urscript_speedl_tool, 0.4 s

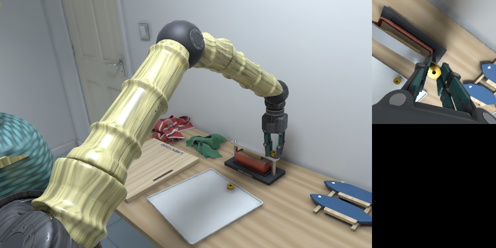R 280 603 1046, 0 100 -1, 85 -1 -53, 26. Base. Camera 730, -4 41 91, 100 9 0

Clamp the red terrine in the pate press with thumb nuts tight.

speedl(in_tool([0.002, 0.001, 0.000, 0.00, 0.00, -1.47]), a=5)
rq_move(174)
set_base([0.000, 0.000, 0.000])
